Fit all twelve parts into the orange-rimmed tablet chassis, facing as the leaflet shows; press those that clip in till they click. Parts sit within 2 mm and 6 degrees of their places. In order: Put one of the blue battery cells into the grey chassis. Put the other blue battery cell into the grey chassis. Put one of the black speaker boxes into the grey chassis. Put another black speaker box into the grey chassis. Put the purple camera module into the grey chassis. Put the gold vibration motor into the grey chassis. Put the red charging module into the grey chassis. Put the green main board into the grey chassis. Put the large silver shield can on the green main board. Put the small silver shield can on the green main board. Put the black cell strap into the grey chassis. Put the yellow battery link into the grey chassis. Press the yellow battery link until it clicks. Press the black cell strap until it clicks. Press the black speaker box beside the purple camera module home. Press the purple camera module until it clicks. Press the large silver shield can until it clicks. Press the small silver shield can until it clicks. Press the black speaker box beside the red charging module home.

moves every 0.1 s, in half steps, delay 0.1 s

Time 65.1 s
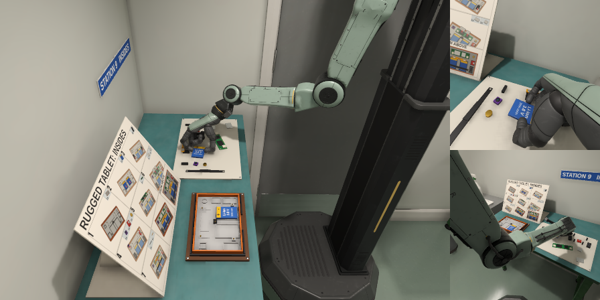C538 R480690491496593464401500510024t522526629i523585631m508553578r487550570e590616485

R500486498
R500470490500494500500
R505460478500488500500
R511460458500478502500
R518468439500468502500
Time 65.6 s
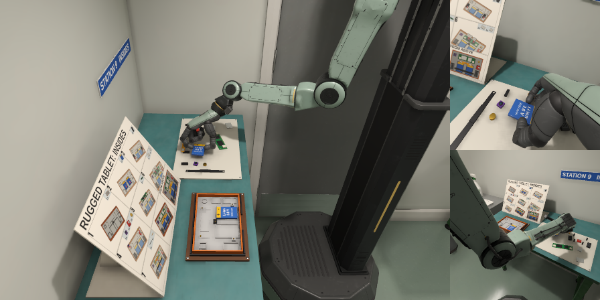C538 R480685488498593464400500506024t522526630i523585631m508554576r487551567e591617484

R518478431500462500500
R518484429498462500500
R518488429498462500500
R518492429498462500500
R518494431498462500500
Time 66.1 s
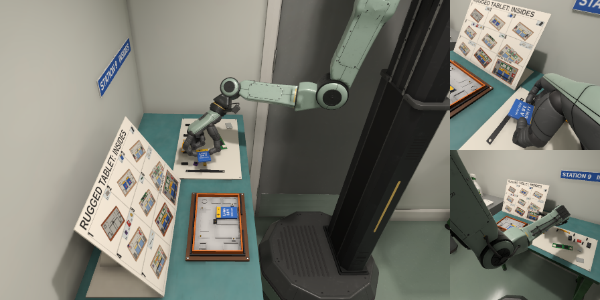C538 R486679470509593466404499472024t522526630i523585631m508554576r487551567e591617482

R518496431498462500500
R518496433498462500500
R516496432498462500500
R518498433498462500500
R518500433498462500500
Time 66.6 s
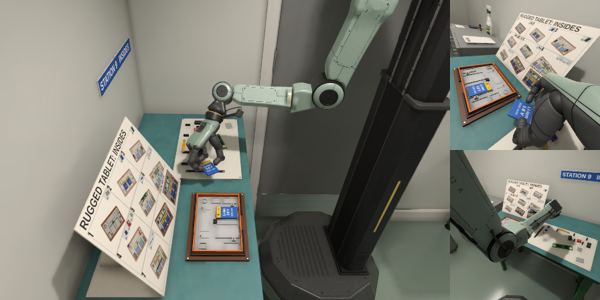C538 R492678451521593471420499440024t522526630i523585631m508554576r487551567e586616481

R518498433498462500500
R518498433498462500500
R516500432498464500500
R518502431498464500500
R518502431500462500500
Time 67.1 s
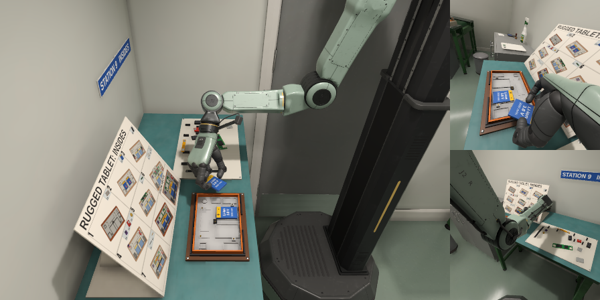C538 R497678432530593480447498415024t522526630i523585631m508554576r487551567e577613477

R518502429500462500500
R520504427498464500500
R520506427498464500500
R520508425498464500500
R520510425498466500500
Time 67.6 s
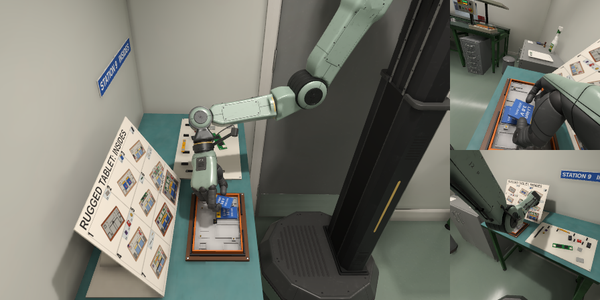C538 R503679413535593491480498402024t522526630i523585631m508554576r487551567e566609469

R520516433498474500500
R516520444498482500500
R509522464
R505522482
R502518494
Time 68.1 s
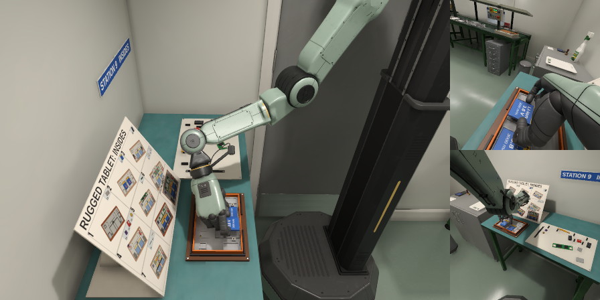C538 R508684396537593499503498400024t522526630i523585631m508554576r487551567e555602458

R500510500
R500504500
R500502500
hold
hold
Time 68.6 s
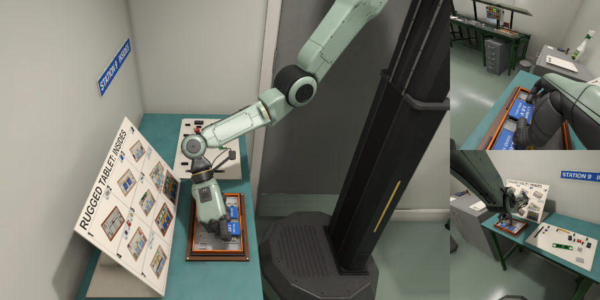C538 R508687396537593498502497400024t522526630i523585631m508554576r487551567e554601457

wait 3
R498502502
R494504504502498500500
R494506502
R498508500500500500500
R502506500
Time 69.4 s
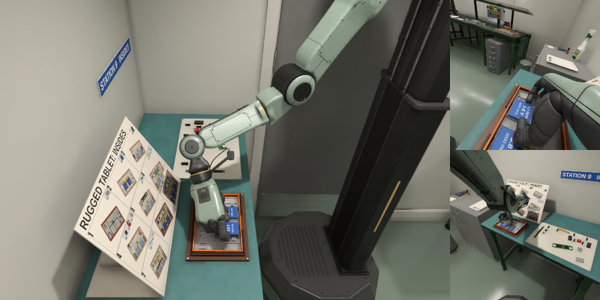C538 R507688396536593499503498400024t522526630i523585631m508554576r487551567e552599456

R500504500t501509497i501492498r500501500
Rt500503499i500497499r500501500
Rt500499500i500501500r500499500
Rr500499500
Rt500498500i500501500
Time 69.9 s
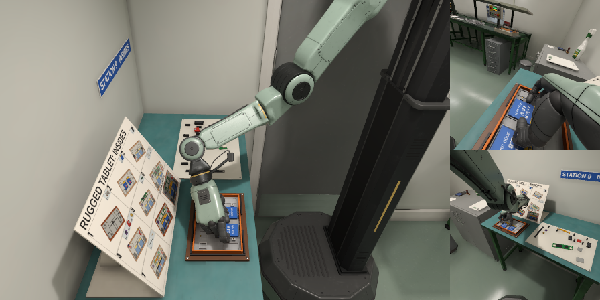C538 R507689396537593499503498400024t523526630i523585631m508554576r487551567e551599456

Rt499497500i499504500m500499504r500499504
Ri499504500m500499508r500499506
Rm500498509r500497508
Rt500500499m500500507r500499507
Rm500500505r500500506
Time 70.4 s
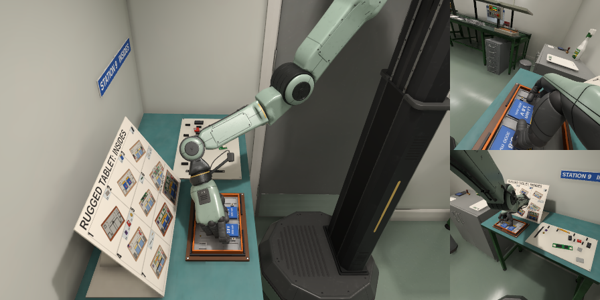C538 R507689396536593499503498400029t522523629i522589631m508552584r487549573e552599456

hold
Rm500500502r500500502
hold
Rt500501500i500499499
R500492500t500505500i500496500
R502486502t500508500i501492500
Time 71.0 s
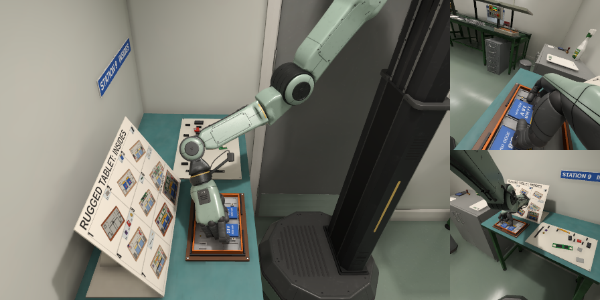C538 R507689396536593499503498400029t522523629i522589630m508552589r487548580e552599456

R502488502502500500500t500510500i501490500
R502496500506502500500t500501499i500499499
Rt501503499i501497499m500500498r500500498
Rt500497500i500497500m500500501r500500501
R500502500t500501501m500500501r500500501
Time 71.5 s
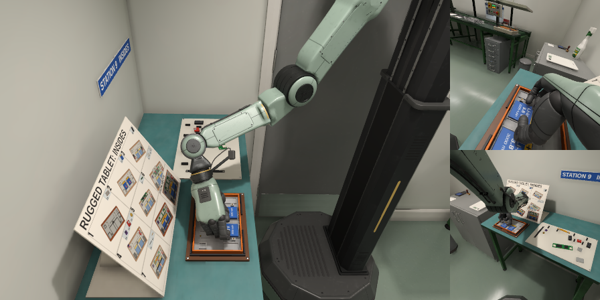C538 R508687396536593501502500400017t522531628i523582630m508552589r487548579e554601457

Rt500503501r500500501
R500502502
R500504500t500501499i500498499
R500508500t500504498i501494498m500500497r500500497
R500514500t500501500i500500501m500501500r499500500
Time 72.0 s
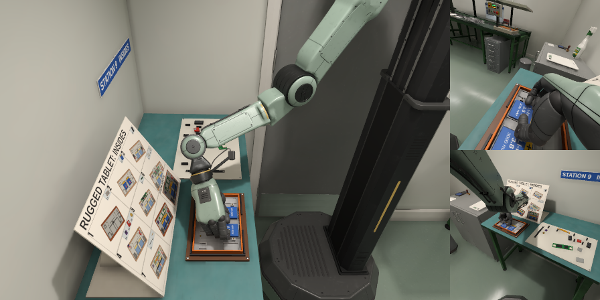C538 R508688396536593501502500400012t522534629i523578630m508552590r487548580e554600457

R500520500t500503500i500498500m500500499r500500499
R500518500t500499501i500503501m500500502r500500501
R502518500i499504501
Rt498498502r500500501
Rt497498503i498505503
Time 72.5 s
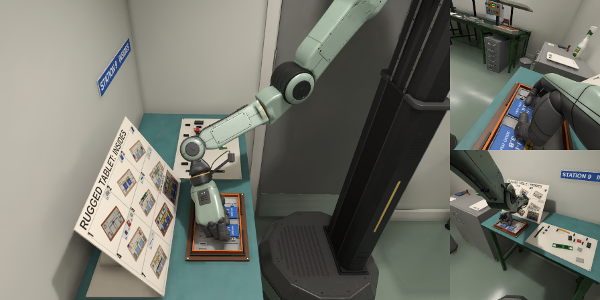C538 R507689396536593501502500400008t524536627i524575629m508552589r486548579e551598455

R504518500
Rt496498503i499505503
Rt495497504i498506504
R504516500
R504508500t494496504i498506504
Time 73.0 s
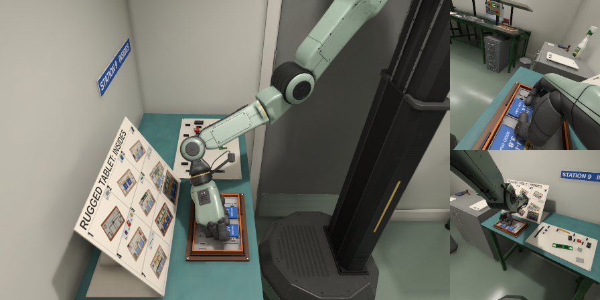C538 R507689396536593501502500400008t524537627i524576629m508552590r486548580e551598455

R504498500i498506503
R504494500i499505503
R502488502
R500474512500502500500i500499500
R495460526500506500500t502499499i501498498
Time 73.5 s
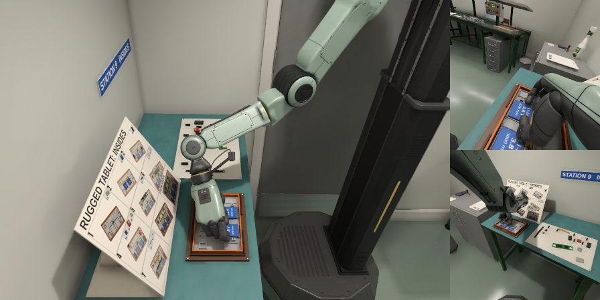C538 R508687396536593501502501400015t519533631i522582633m508552590r486548580e554601457

R490462552500514498500t503497498i500501498
R483468578498522496500t503494498i499506498
R481478591498526496500t502493499i499506499
R479484595500528496500t501496499
R479488595500528496500
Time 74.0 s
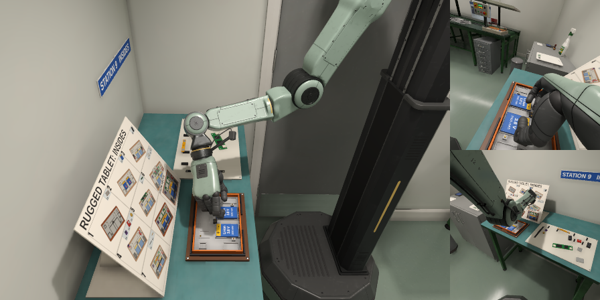C538 R504678412537593494486499401023t522527629i522586631m508552590r486548580e564608467

R479492595500530496500
R481496595500530496500
R481496595500530496500
R479496595500530498500
R479498595500530498500
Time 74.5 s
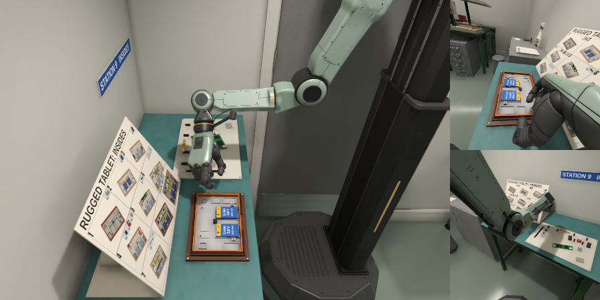C538 R498676438536592483459499409024t522526628i522587631m508552590r486548580e571611478

R481500595500530496500
R481500595500532496500
R479500595500532498500
R479502595500530498500
R479502595500530498500
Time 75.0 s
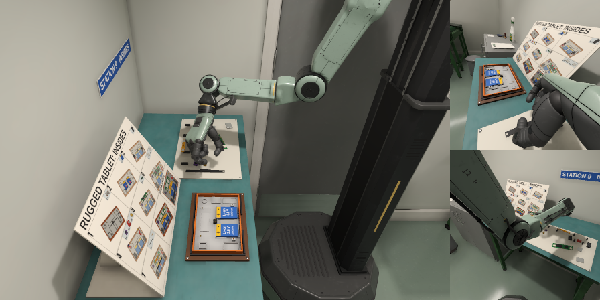C538 R493676463532590471433500425024t522526628i522587631m508552590r486548580e574612486

R479502595500530498500
R479502595500530498500
R481504593498530498500
R481506593498530500500
R479508593500528500500
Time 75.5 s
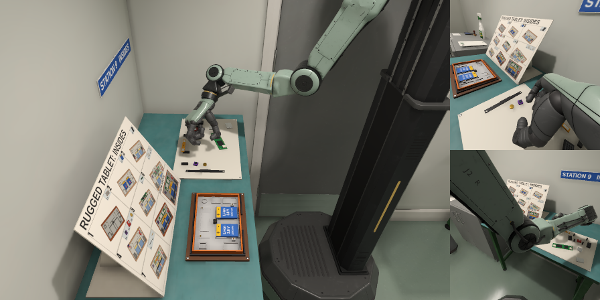C538 R487676489524589461415500448024t522526628i522587631m508552590r486548580e573611495

R479510593500526498500
R479512591500524498500
R483516578500516500500
R486518562502508500500
R491518540
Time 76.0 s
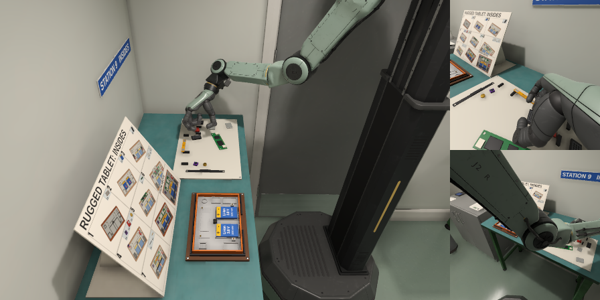C538 R481679514515588454405500469024t522526628i522587631m508552590r486548580e567606506

R495518522
R498516510
R498510504
hold
hold
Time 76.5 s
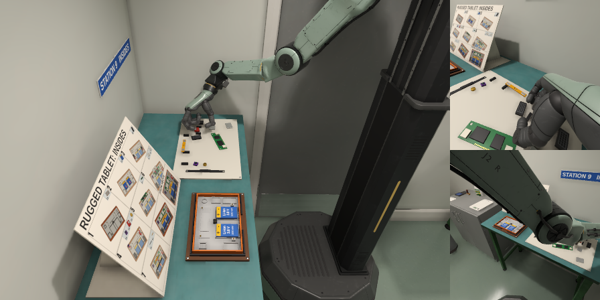C538 R480684520515588455405500470024t522526628i522587631m508552590r486548580e562601512

hold
hold
hold
R496502494
R492506488
R487514480500502502500
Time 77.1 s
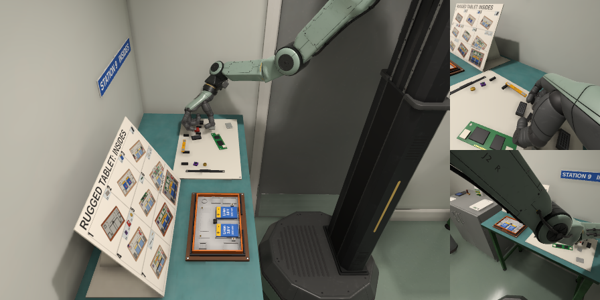C538 R479684519515588455405500470024t522526628i522587631m508552590r486548580e562601512

R483522475
R489524482
R494520492
R498514498
R500506500
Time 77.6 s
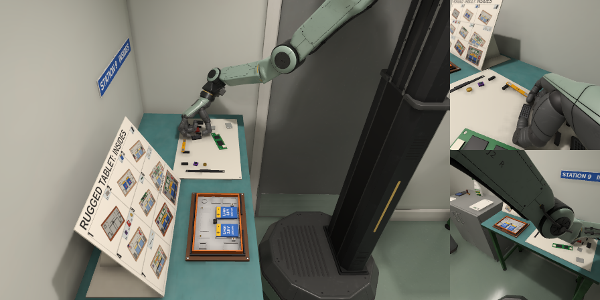C538 R476690515514588455404500470024t522526628i522587631m508552590r486548580e558599512

R500502500
Rt500501500i500498500
Rt500505500i501495500
Ri501495500
Ri501495500
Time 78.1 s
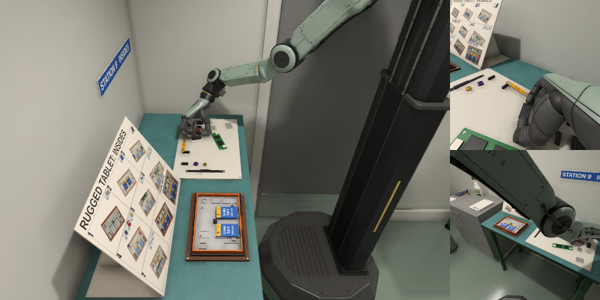C538 R476690515513588455404500471020t522529628i523583631m508552590r486548580e557599512

Rt500498500i500499500
Rt500502499i500496498m500500498r500500499
Rt501507498i501492497m500499496r500500496
Rt501510497i502490496
Rm500500496r500500496
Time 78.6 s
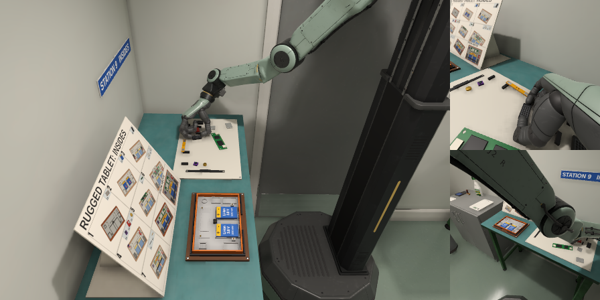C538 R476690515513588455404500471019t523529629i523582631m508552587r486548577e557599512

Rt500511497i502488496m500500496r500500497
Rm500500496r500500497
Rt500511496m500500496r500501497
hold
Rm500500496r500501497
